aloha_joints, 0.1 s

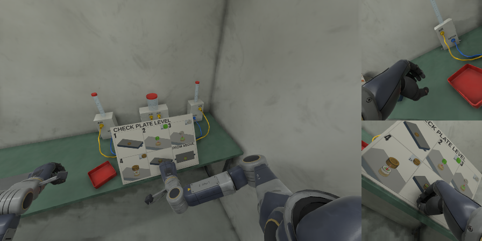R joints 33 54 -121 98 -23 -74 105, 507 -53 32, 50 2 -86, 86 3 50, 0, tips 14 42 124, 21 51 125, 4 50 125, -13 51 121, -27 53 110. L joints 78 43 -75 97 25 -52 27, 563 388 122, 34 0 -94, -90 -28 -33, 26, tips 15 -26 125, 21 -67 125, 4 -67 125, -13 -68 121, -27 -69 109. Torso joints 589. Base. Camera 115 -25 664, 76 -24 -61, -30 -95 0
[1.365, 0.746, -1.305, 1.692, 0.430, -0.899, 0.478, 0.27, 0.015, -0.026, 0.125, 0.021, -0.067, 0.125, 0.004, -0.067, 0.125, -0.013, -0.068, 0.121, -0.027, -0.069, 0.109, 0.581, 0.951, -2.109, 1.704, -0.404, -1.289, 1.831, 0.00, 0.014, 0.042, 0.124, 0.021, 0.051, 0.125, 0.004, 0.050, 0.125, -0.013, 0.051, 0.121, -0.027, 0.053, 0.110, 0.589, 0.000, 0.000, 0.000]

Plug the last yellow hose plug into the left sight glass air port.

[1.363, 0.746, -1.305, 1.690, 0.430, -0.898, 0.479, 0.27, 0.015, -0.026, 0.124, 0.021, -0.068, 0.125, 0.004, -0.067, 0.125, -0.013, -0.068, 0.121, -0.027, -0.070, 0.109, 0.563, 0.963, -2.077, 1.659, -0.384, -1.246, 1.829, 0.00, 0.015, 0.046, 0.123, 0.021, 0.051, 0.125, 0.004, 0.050, 0.125, -0.013, 0.051, 0.121, -0.027, 0.053, 0.110, 0.589, 0.000, 0.000, 0.000]
